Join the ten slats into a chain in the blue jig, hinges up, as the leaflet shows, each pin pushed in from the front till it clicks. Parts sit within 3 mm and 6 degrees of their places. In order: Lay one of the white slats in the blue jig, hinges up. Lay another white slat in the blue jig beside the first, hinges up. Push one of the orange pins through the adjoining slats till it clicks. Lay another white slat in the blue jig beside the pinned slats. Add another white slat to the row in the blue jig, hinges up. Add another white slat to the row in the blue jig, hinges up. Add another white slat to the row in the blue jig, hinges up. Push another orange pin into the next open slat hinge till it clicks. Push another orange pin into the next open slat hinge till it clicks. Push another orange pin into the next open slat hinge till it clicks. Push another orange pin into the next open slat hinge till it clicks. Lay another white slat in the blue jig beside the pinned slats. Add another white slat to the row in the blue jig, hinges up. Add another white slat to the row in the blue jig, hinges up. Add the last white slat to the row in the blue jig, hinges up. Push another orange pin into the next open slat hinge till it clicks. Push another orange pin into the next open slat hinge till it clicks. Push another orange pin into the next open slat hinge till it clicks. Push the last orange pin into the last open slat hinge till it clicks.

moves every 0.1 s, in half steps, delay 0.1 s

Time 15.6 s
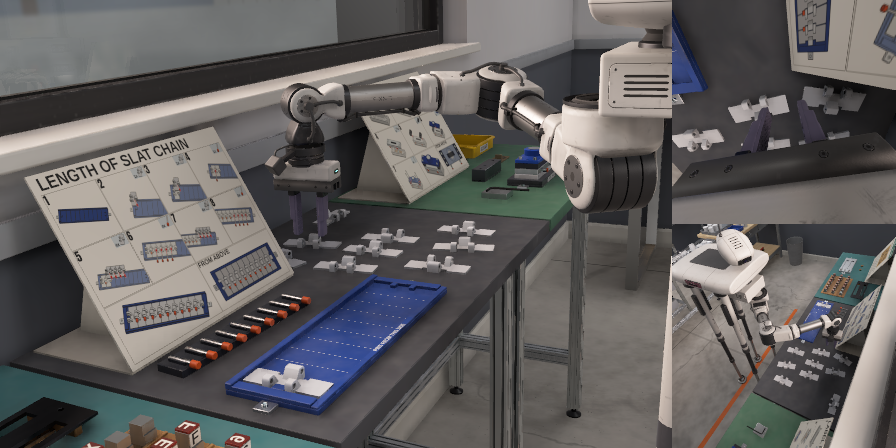C516 R483601593500600500407500536037e572545609

R498508641
R500518632500496500500
R499528616
R498536582503496500500
R497540547503498500500
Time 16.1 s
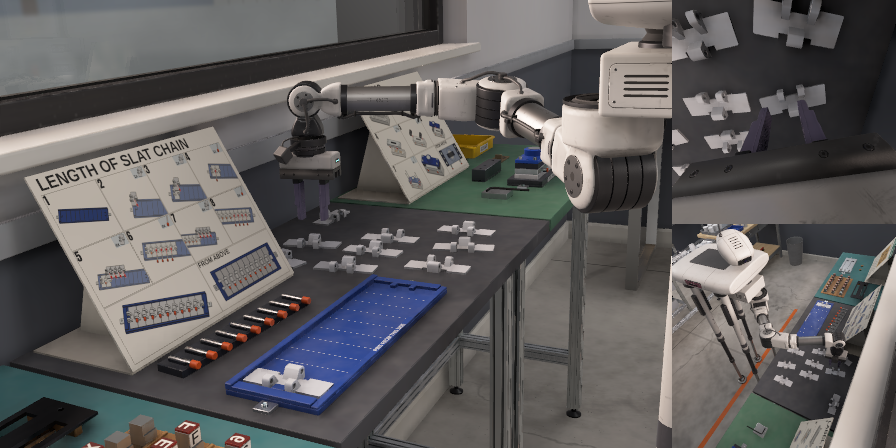C516 R483604626500600499406500533037e572550610

R497528515
hold
hold
hold
hold
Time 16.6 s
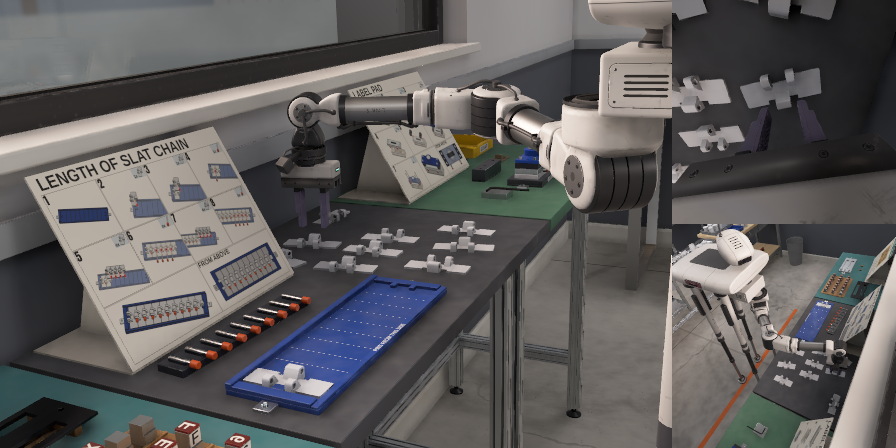C516 R482610632500600500405500532037e570553610

R498514499
R500528497500498500500
R500536497
R500530500
R500516500
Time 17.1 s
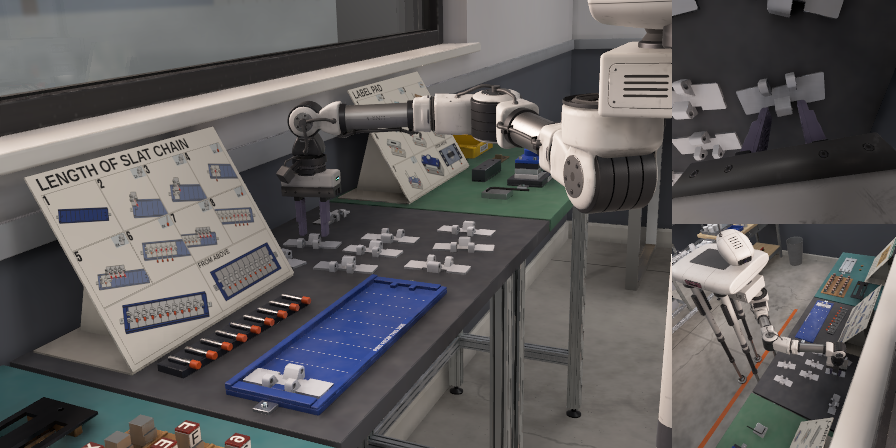C516 R482615632500600500405500531037e570555610

hold
hold
R500500500500500500473
hold
hold
hold
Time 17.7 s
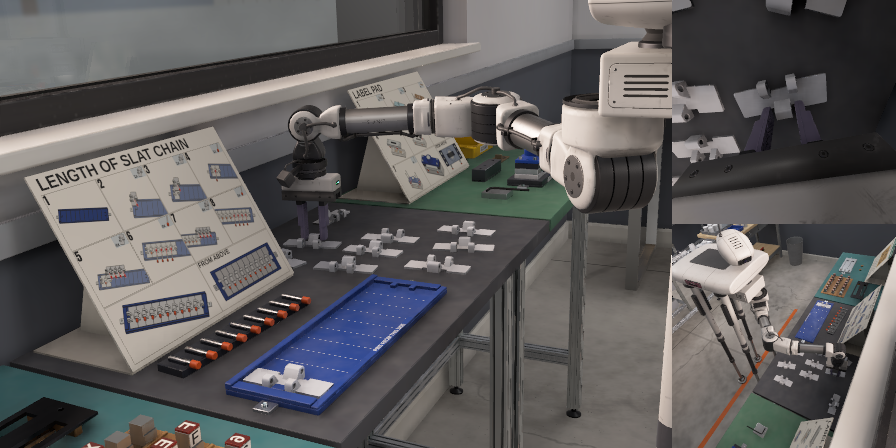C516 R482616632500600500405500531023e570556610

hold
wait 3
R501478496
R502454487
R509434463500502500500
R517436434
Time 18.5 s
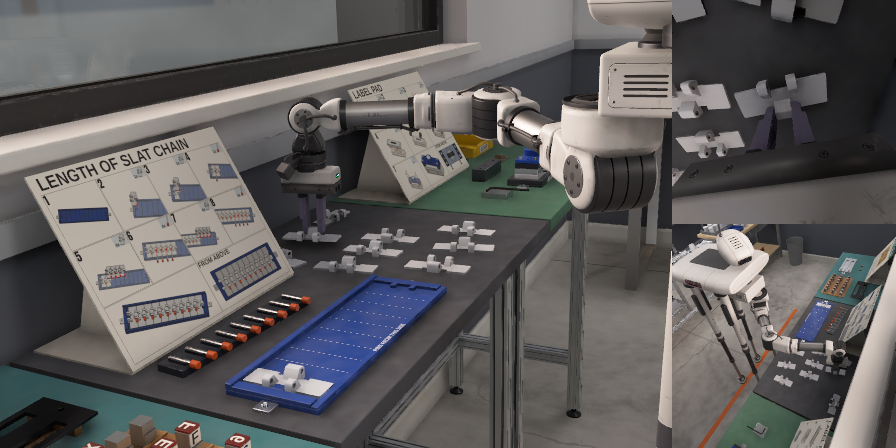C516 R483611630500600500405500531021e571554610

R524454404501504498500
R529476383501504498500
R529492371501504498500e529490504
R529496369500504500500
R525498368500504500500
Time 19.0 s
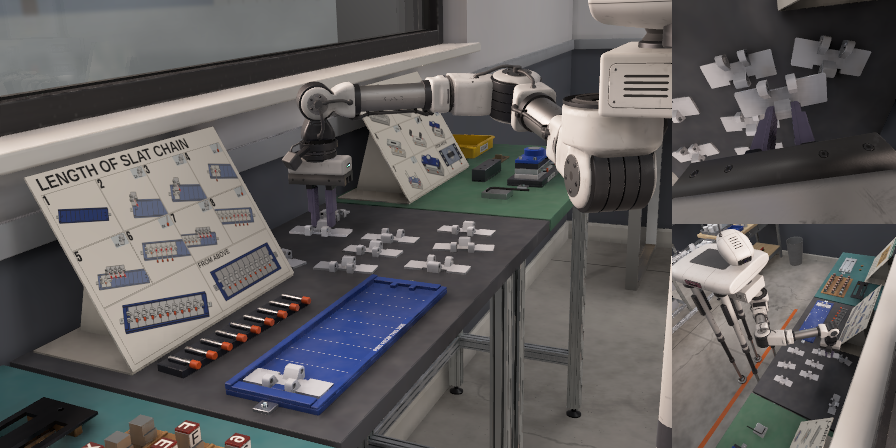C516 R489603604500600502406500534021e579547611

R520496367500504500500
R516496367500504503500
R512496364500504503500
R508496364500504503500
R502498365499504502500
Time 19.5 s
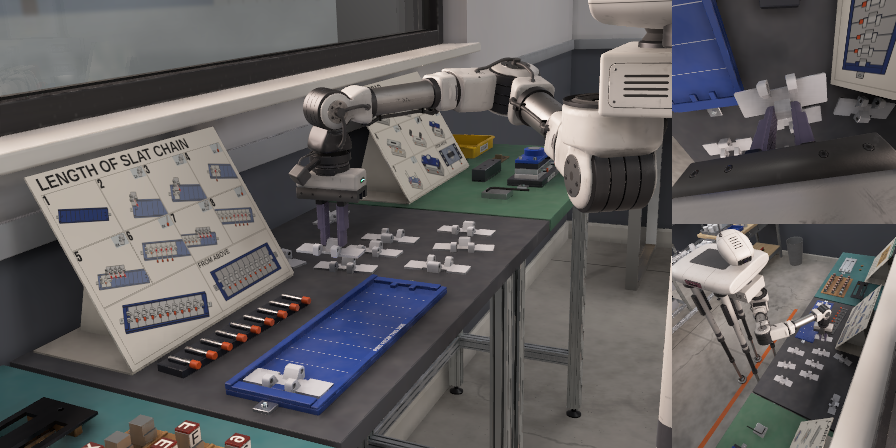C516 R494602571499600504407498537021e577543610

R497500366499504502500
R494500366500504500500
R490500365500504500500
R488500364498504499500
R485500365498504499500
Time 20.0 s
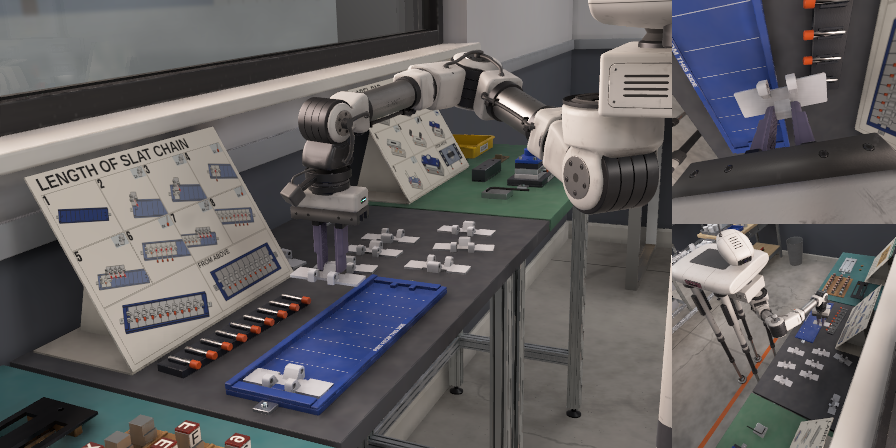C516 R493602538499600504409497541021e558538603

R484500366497504500500
R484500366497506500500
R484502366496506499500
R483510375496504499500
R487522390497504500500
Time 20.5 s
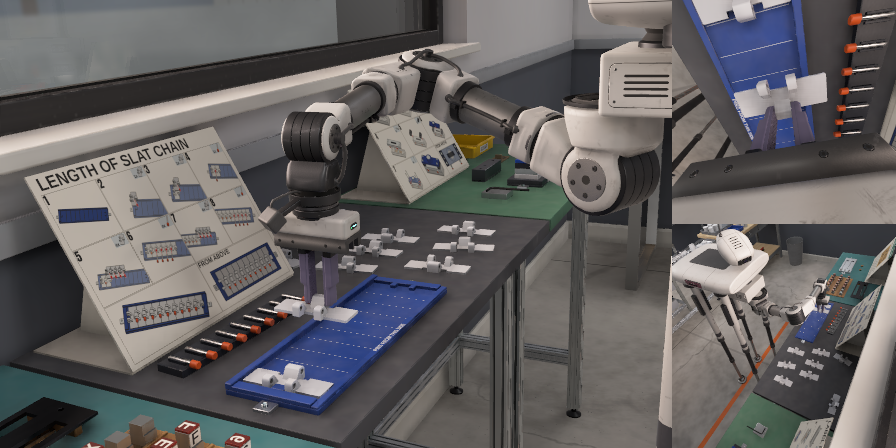C516 R490602505500600502411499545021e534535585

R491534425
R494536459
R498524486
R500510497
R500502500499500502500
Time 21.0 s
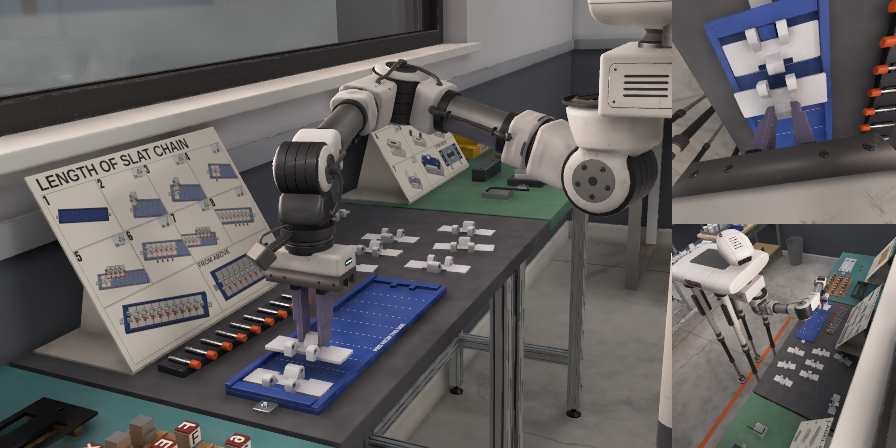C516 R488609491500600502411499546021e522538573

R499500502
hold
R499504502
R502512501500500497500
R502520501
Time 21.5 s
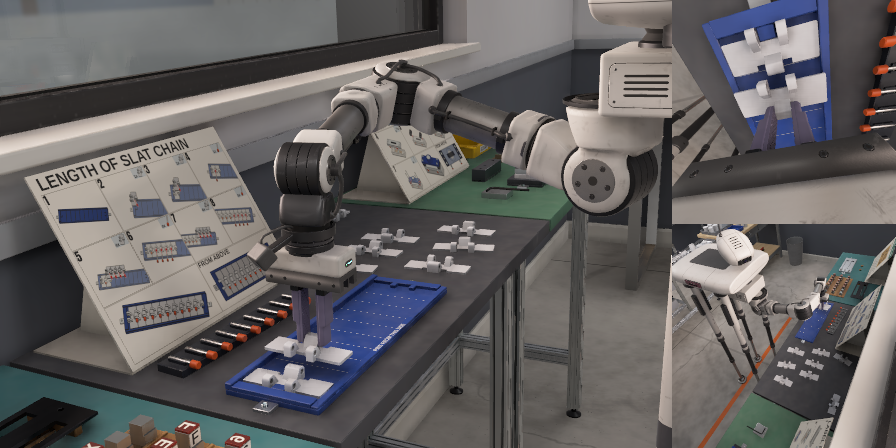C516 R488609491499600501411499546021e523538573

R500522500
R497518500
R496510502
R496506502
R497506500
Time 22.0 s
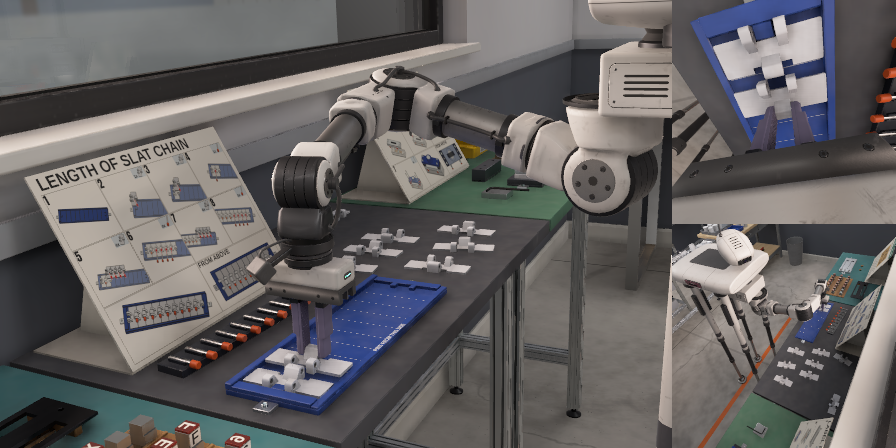C516 R487613491500600501411500546021e522541573

R498508499
R497506498
R498502496
R501500496
R499500494
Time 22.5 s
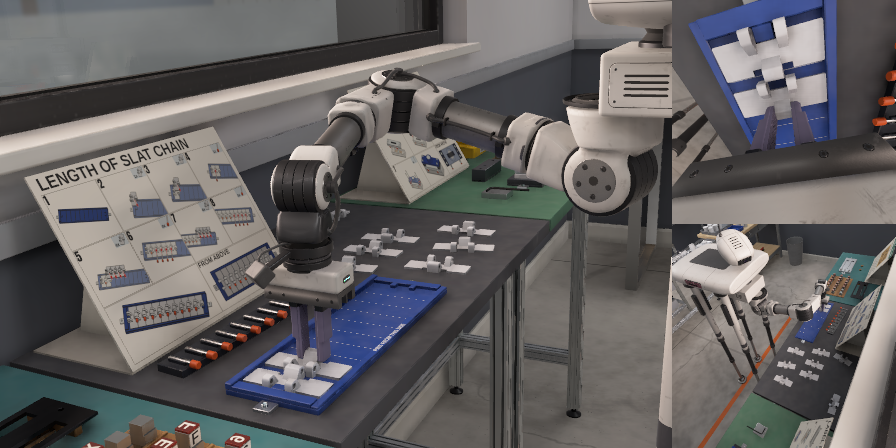C516 R487615491501600501411500546021e521542573

R496502492
R494502491
R494502491
R493502493
R495502494
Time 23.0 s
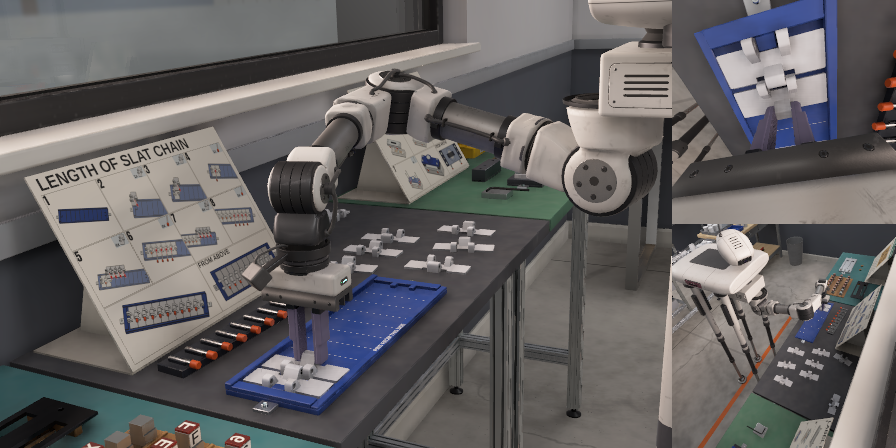C516 R486615489500600501411500546021e520542571

hold
hold
hold
R500502500502500501512
hold
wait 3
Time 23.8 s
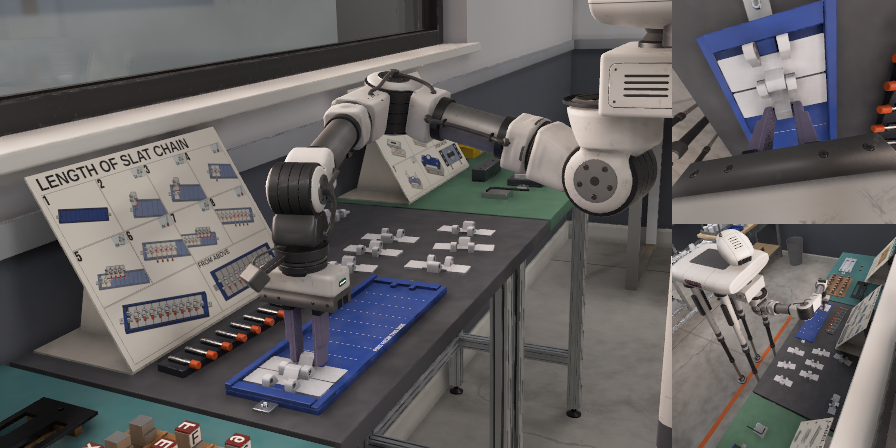C516 R486615488500600501411500546026e520542571

hold
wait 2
R497476500500502500500
R496450499500506500500
R487432501500516500500
R477436501498530499492
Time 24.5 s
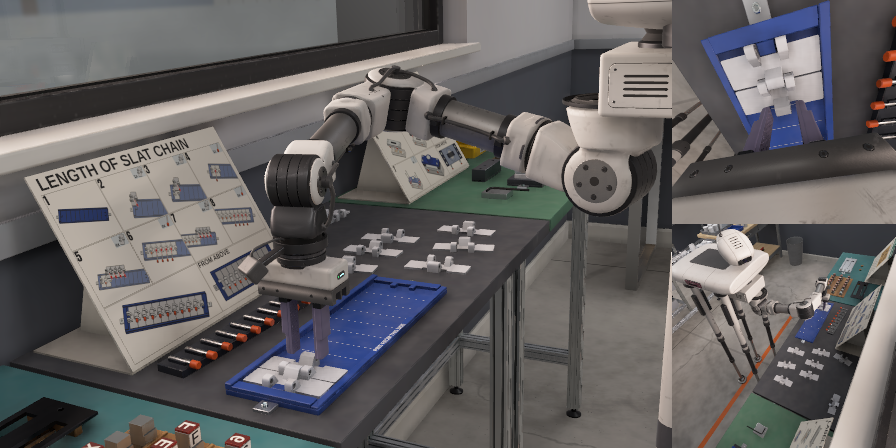C516 R485610488500600501412499548033e520539570

R462458502498548499500
R451482500500564500500
R446498501500572500500
R444500500499576502500
R442502503499576502500
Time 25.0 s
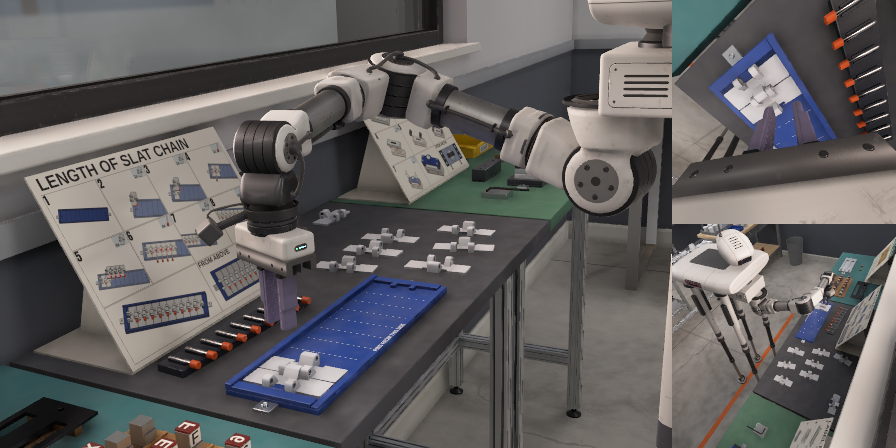C516 R477601488501600501435500576025e520534566

R440502502502576501500e481514475
R440502502500576500500e479526478
R441504500499576502500e478524475
R443502501500576503500
R444504502502574501500
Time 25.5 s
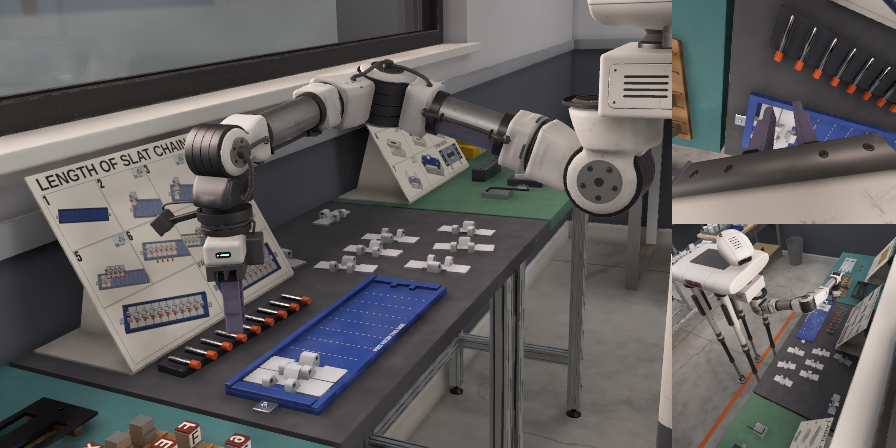C516 R461602489501600500502500600025e516537561

R448514500500568500500
R456526500499558502500
R470536501499538502500
R484538501502520501500
R494526501
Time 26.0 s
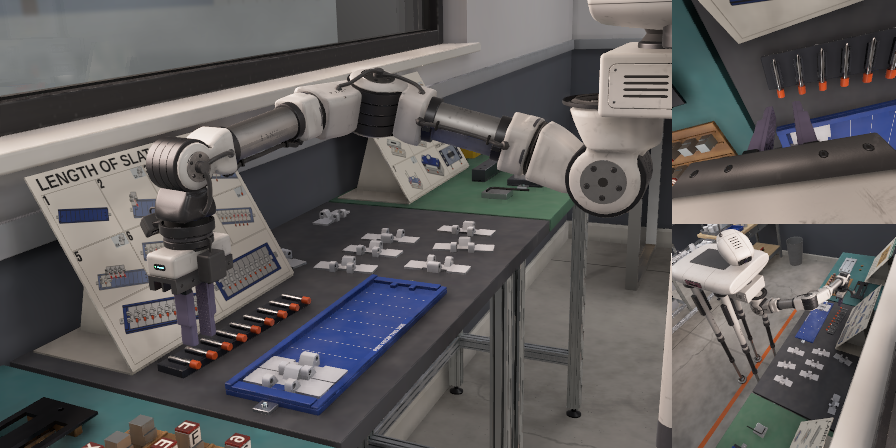C516 R449606489500600500553500585025e512540554

R500512500
hold
hold
hold
R501514498500498500500
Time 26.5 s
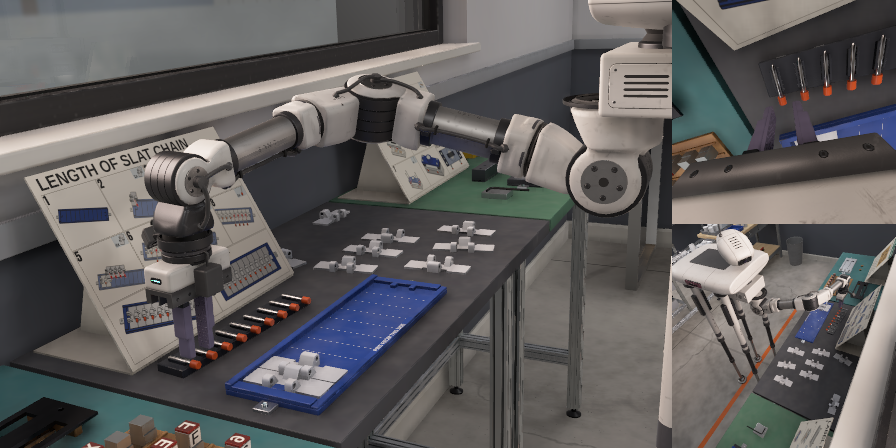C516 R449610489500600500555500583025e511541553

R501526498
R501532498500498500500
R500526500
R500516500
hold
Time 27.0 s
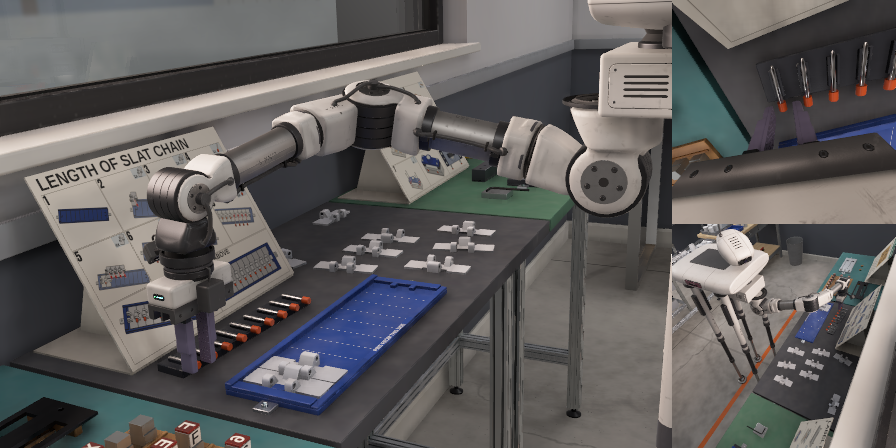C516 R449615489500600500554500584025e511544553

R500502500
R500500500500500500476
hold
R500500500
hold
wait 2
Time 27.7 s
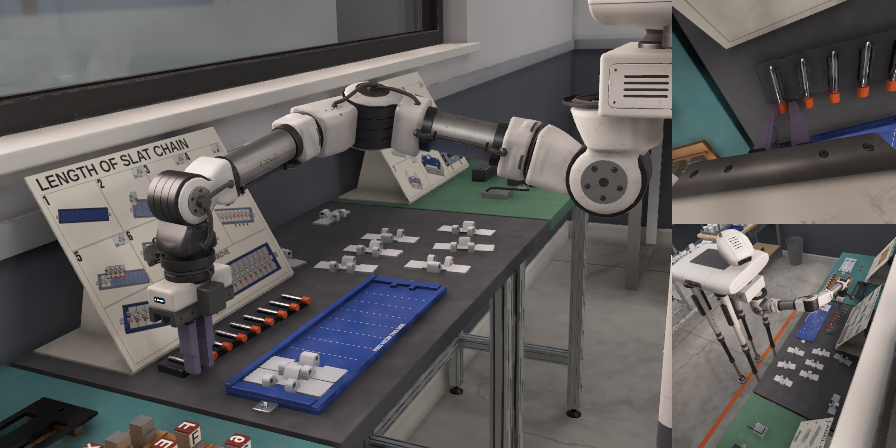C516 R449616489500600500554500584015e511544554

hold
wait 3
R503472500
R507446497
R522430493499498502500
R542440486
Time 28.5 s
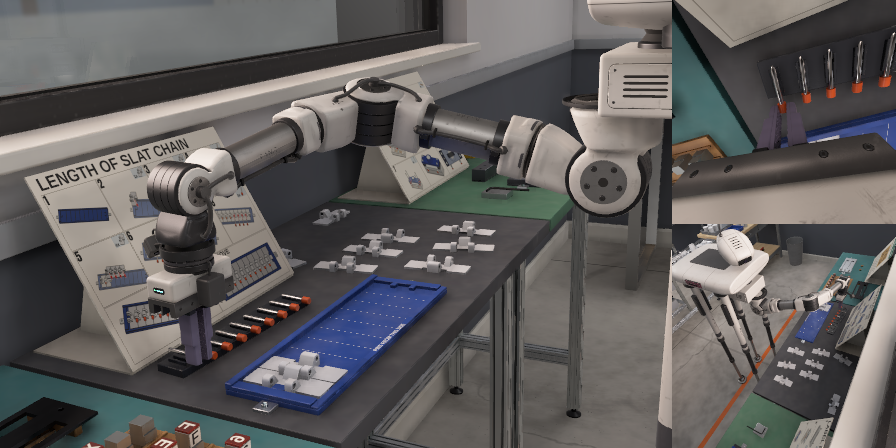C516 R450611488500600500554500584010e511542554

R570464474498496499500
R594490464500496497500
R616504457501494498500e510504527
R627506452501494498500e507508522
R631506450500494500500e505500511
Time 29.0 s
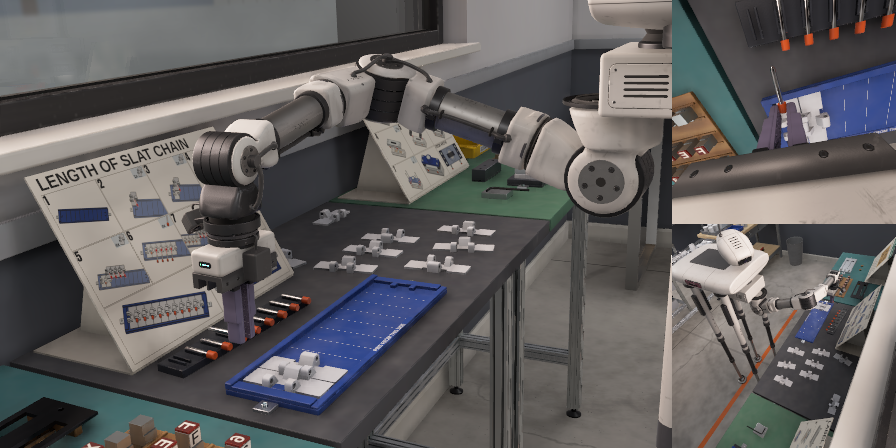C516 R465603483500600500552500585010e515535559

R631510450500494497500e499504502
R617522455500494497500e490526498
R594534464500496497500e486530492
R558544477e486526488
R530546489500498500500
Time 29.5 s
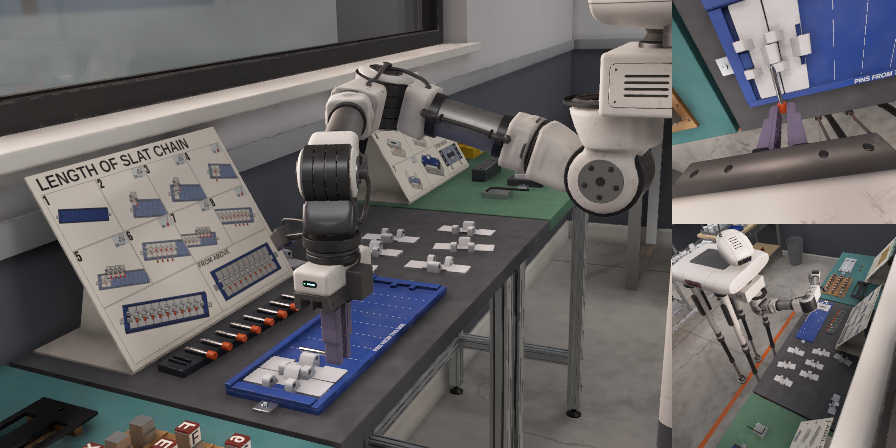C516 R498608471500600500547500588010e515539559

R510532497
R503514500
hold
hold
hold
R499504502
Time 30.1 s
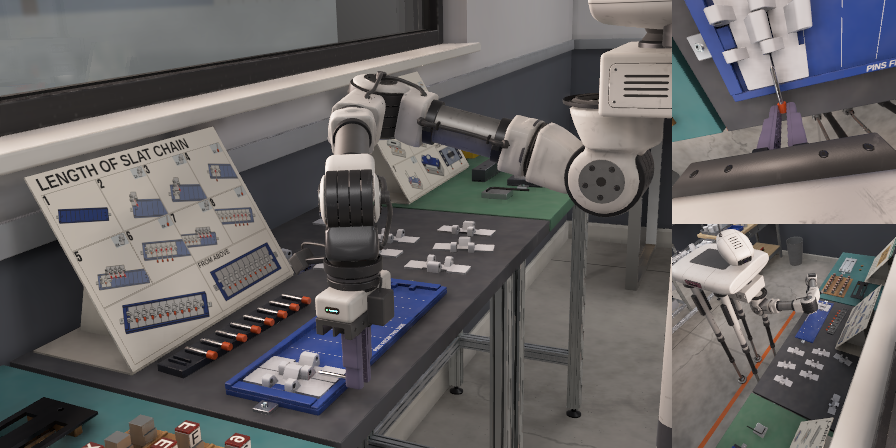C516 R502614470500600500546500589010e513541558

R495506504
R491506506
R488504506
R486502510
R483500510
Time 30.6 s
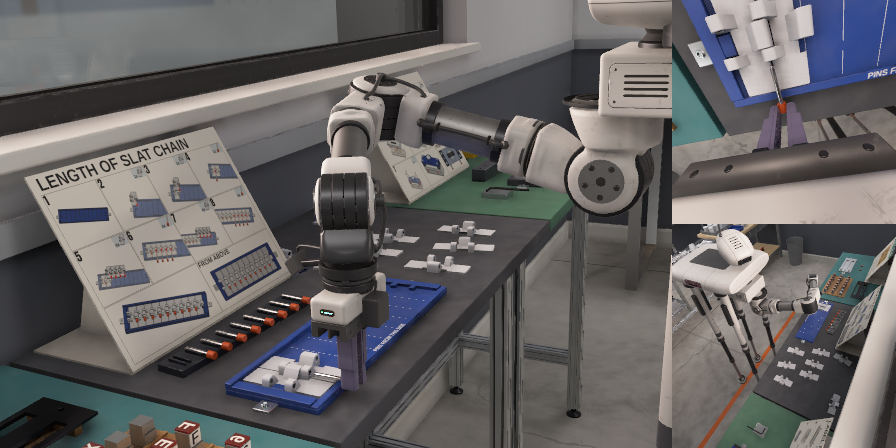C516 R500615471500600500546500589010e513542559

R479500512
R478500511
R476500513
R474500513
R472500515
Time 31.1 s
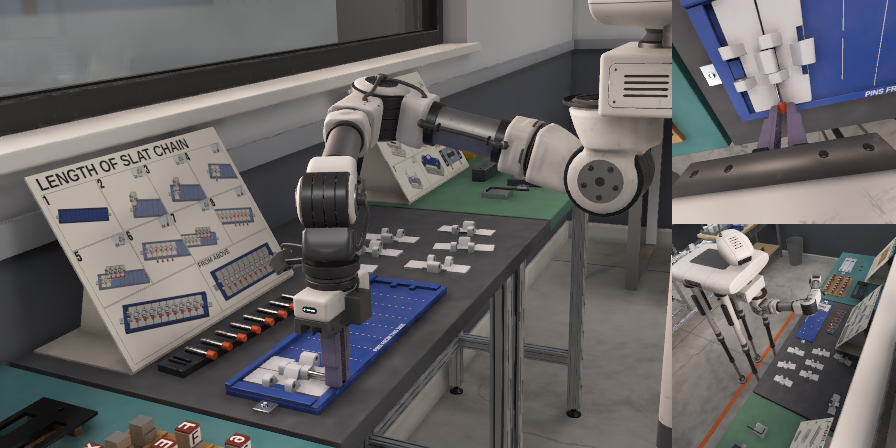C516 R495615473500600500546500589010e514542561

R472500515
R472500515
R475502514
R479500512
R483500510
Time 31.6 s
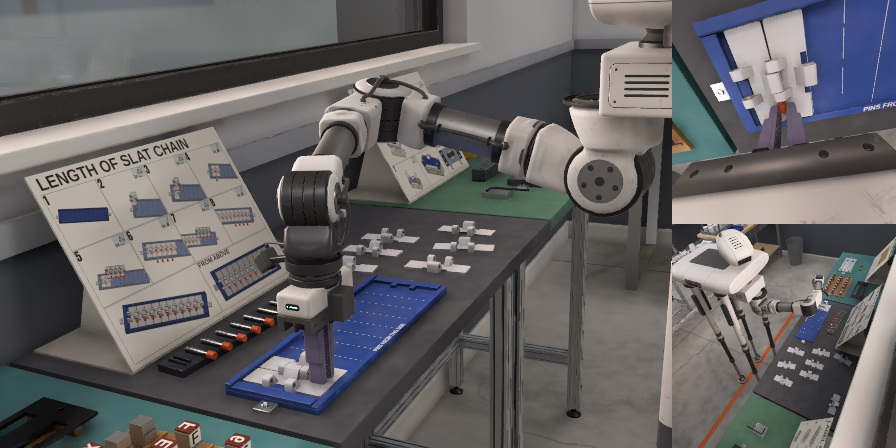C516 R490615476501600500546500589010e514543562

R487500508
hold
R493502503
R496502502
hold
R496500502
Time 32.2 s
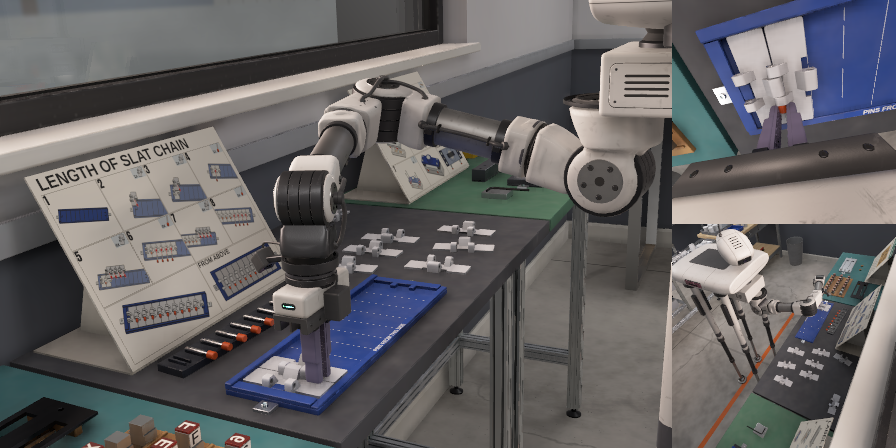C516 R489615476501600500546500589010e514543562

hold
hold
R500500500500500500500
hold
hold
hold
R500500500500500500512
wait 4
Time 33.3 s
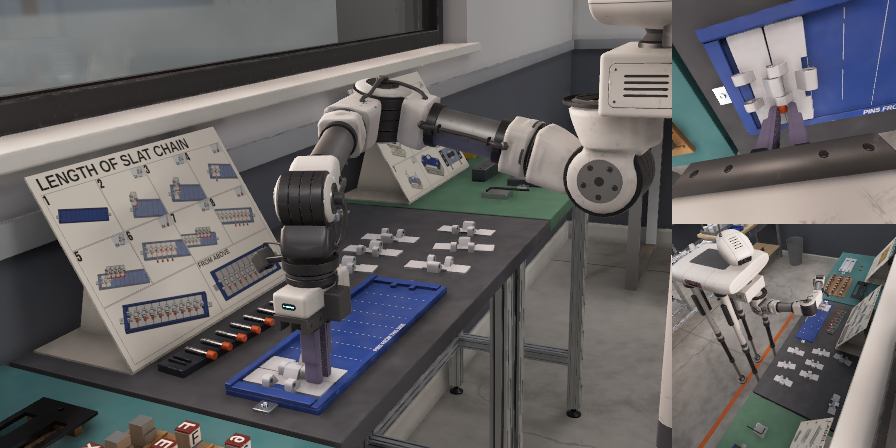C516 R489615476501600500546500589019e514543562

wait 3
R499476504502498501500
R500452514502496501500
R504436540502488501500
R512438567500478500514
R517456598500468500500
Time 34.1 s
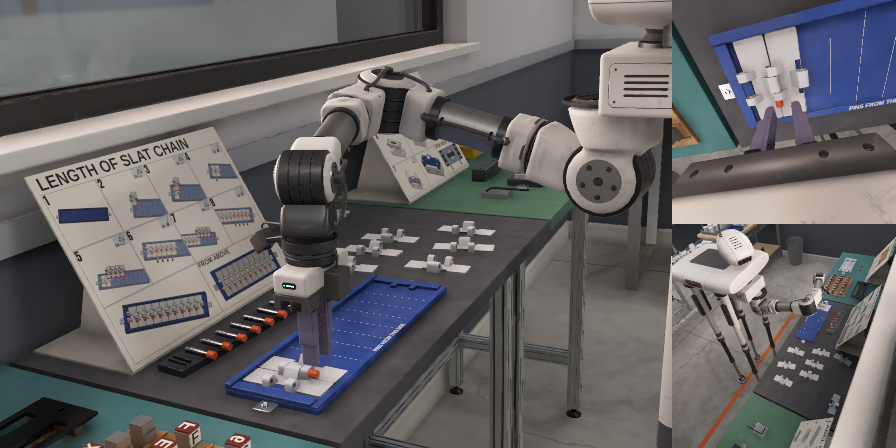C516 R489607479500600501543500590022e517539565

R521478620500462500500
R523494631501460498500
R524500632501458498500e589526599
R524500632500456500500
R523502634500456500500
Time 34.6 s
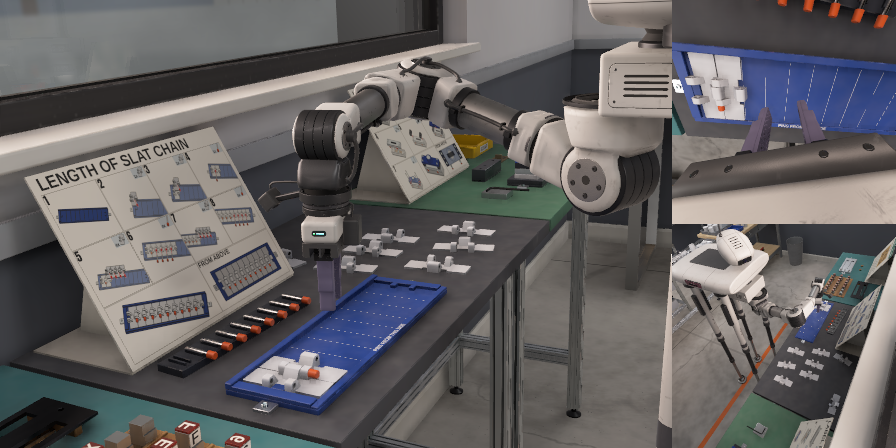C516 R494601508500600500513500599036e536540588

R523502634501458498500
R523502631501458498500
R523502631501458498500
R524502632500456500500
R524500632500456500500e602536535
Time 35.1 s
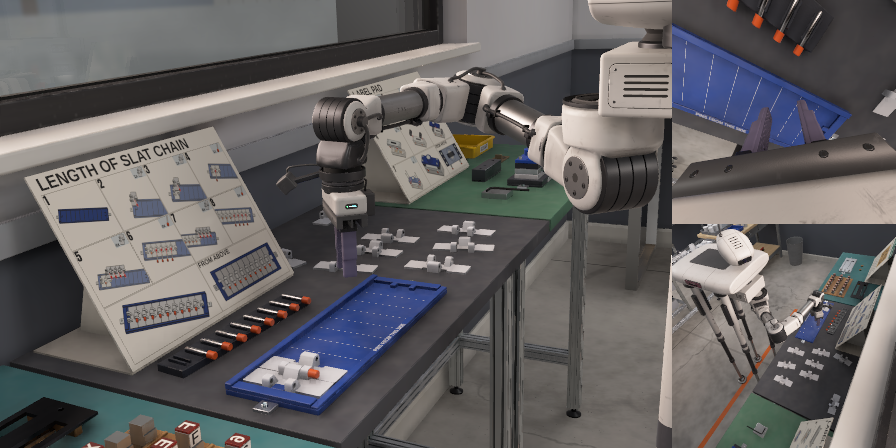C516 R500602541500600500476500597036e562547606

R523500634502458501500
R521502633503458500500
R524502632501456498500
R524502632501456498500
R524502632500458500500
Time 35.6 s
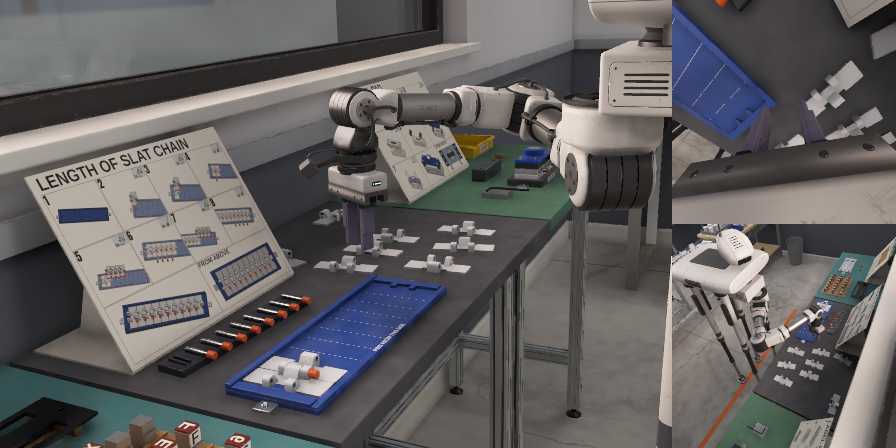C516 R506602574500600500442500582036e587554613

R524502632502458501500
R524504629503458500500
R520514617503460500500
R517526600501466498500
R510536569500476500500e517528500
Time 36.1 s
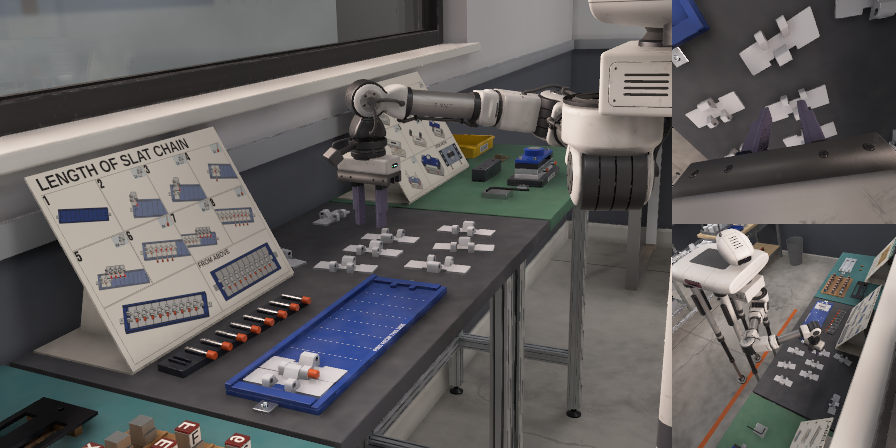C516 R511603606500600500417500556036e600558613

R506538536500488500500
R501526513
hold
R498500499
hold
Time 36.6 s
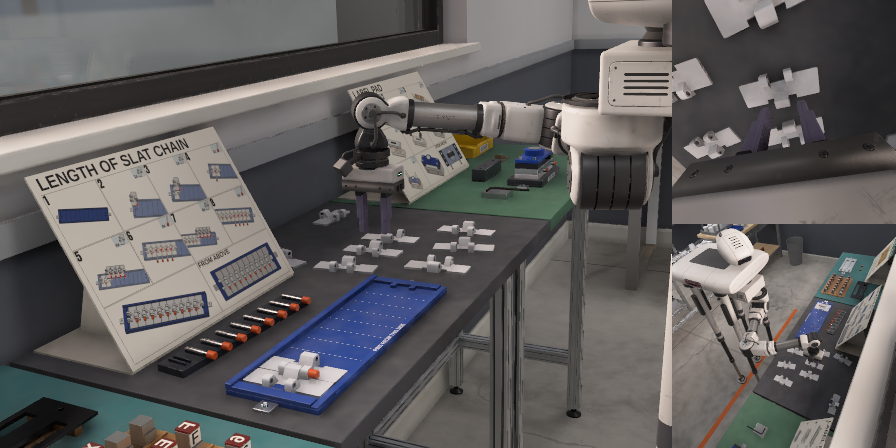C516 R513610616500600500412500547036e602563613

hold
hold
R500516497500498500500
R501530496
R501538496500498500500
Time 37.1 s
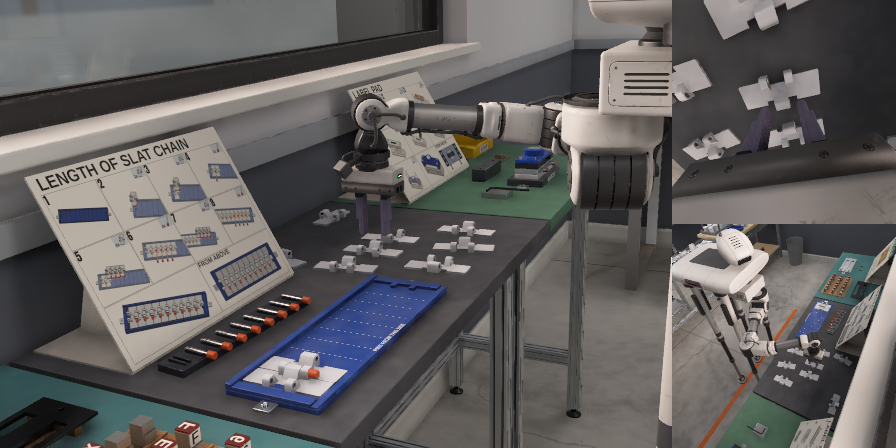C516 R512611615500600500411500546036e602563613

R501532498
R501520498
hold
hold
R500500500500500500474
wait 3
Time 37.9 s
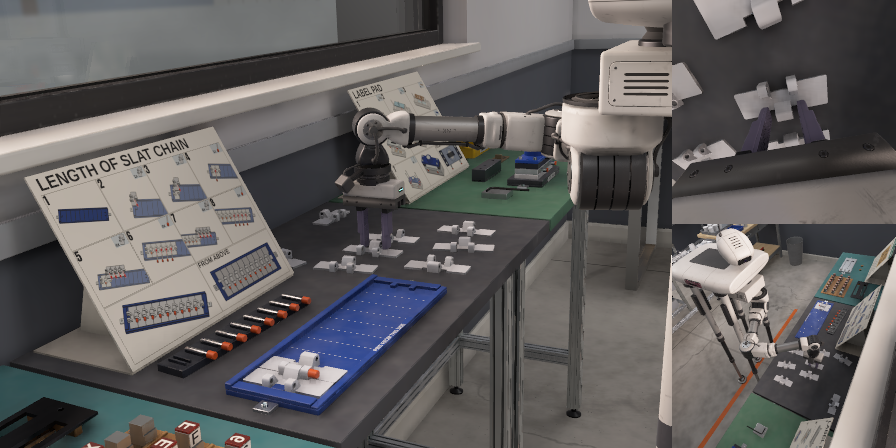C516 R513617615500600500411500546036e603566613

hold
hold
hold
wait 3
R500474497
R498450489
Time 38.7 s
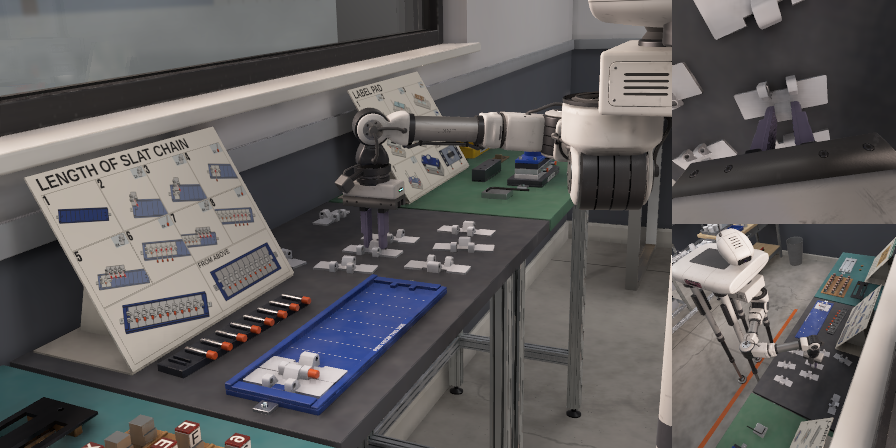C516 R513617615500600500411500546021e603566613

R493432465
R488436438
R480454403
R477476381
R474492367e446492501
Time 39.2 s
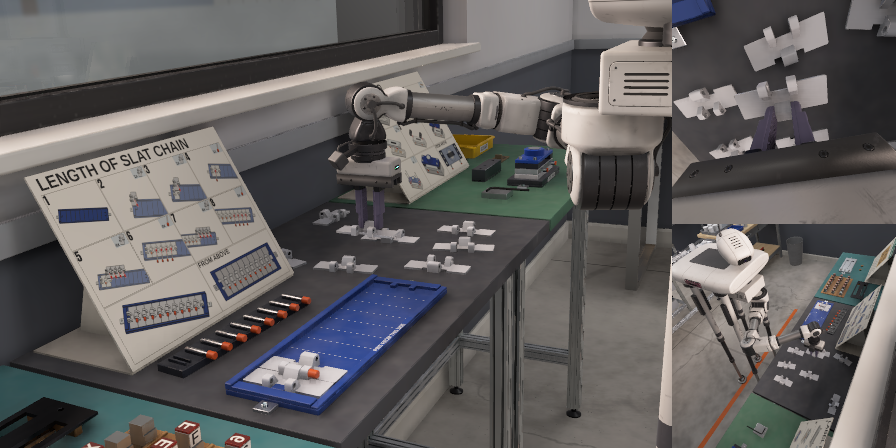C516 R510603600500600500411500546021e600559613

R475496365e437496499
R474498364
R472496366
R472498366
R475498365
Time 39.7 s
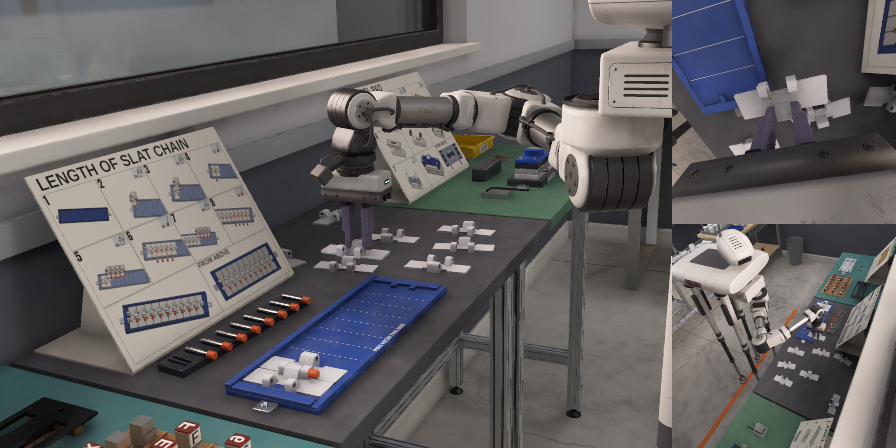C516 R505602570500600500411500546021e583556613

R475498365
R475498365
R474498364
R474498367e386488444
R472498366
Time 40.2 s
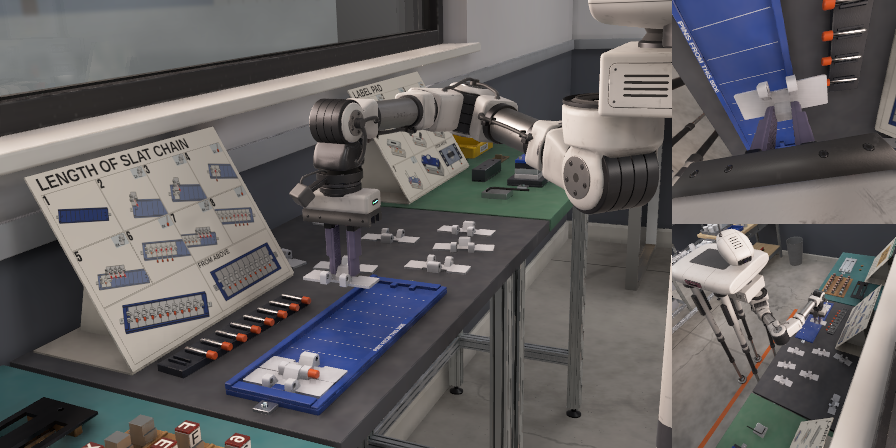C516 R499602536500600500411500546021e557551605

R476500368499502502500
R477510376
R481522391
R486534426
R492538463
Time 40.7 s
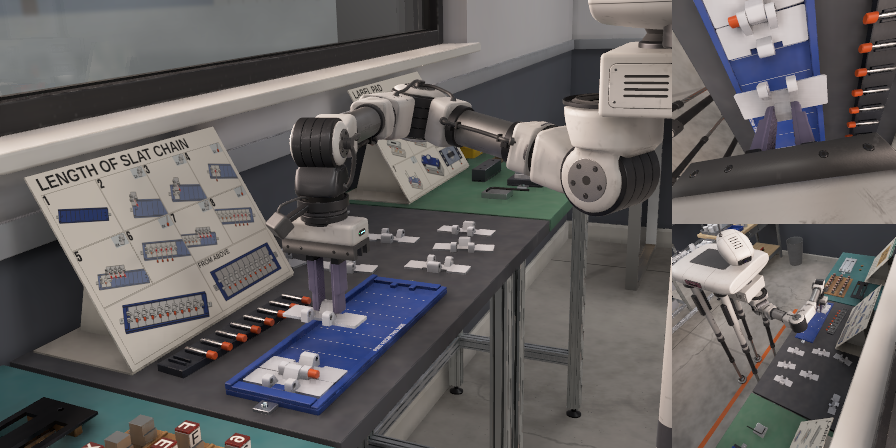C516 R492604503500600500412500547021e531549587

R496526488
R500510497500500500500
R500500500
hold
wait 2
R500510497
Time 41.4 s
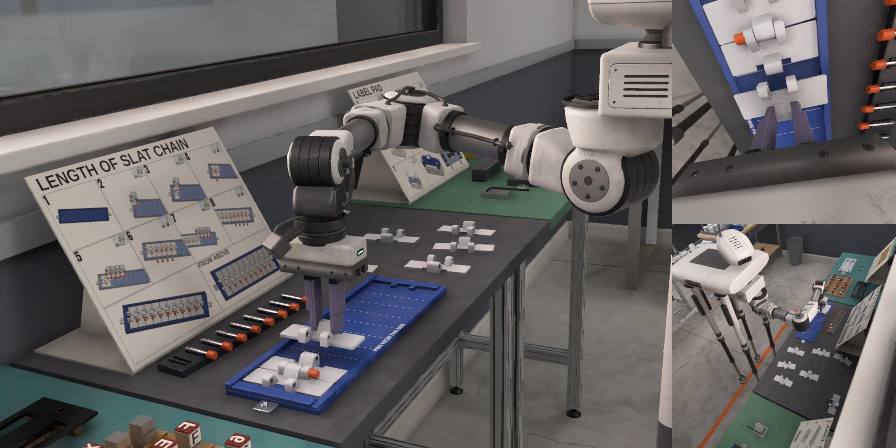C516 R492609500500600500412500547021e527551583

R501520496
R501526496
R501522498
R497514500
R497508500
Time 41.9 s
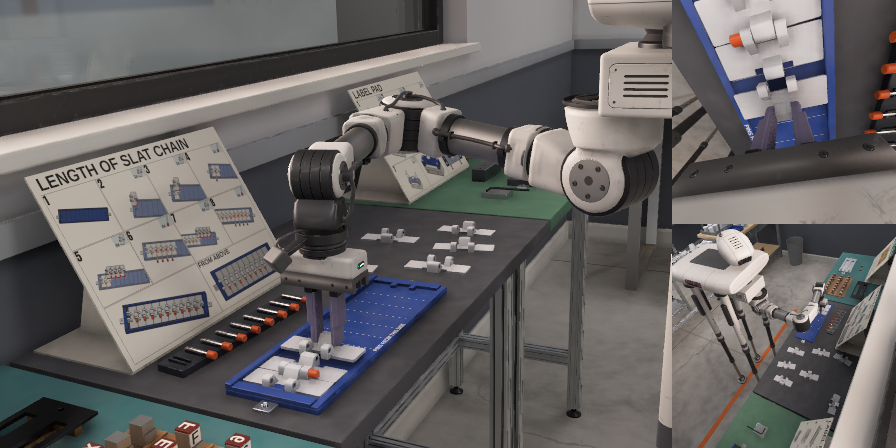C516 R492613499500600500412500547021e526552583

R497506500
R497508500
R497506498
R498504496
hold
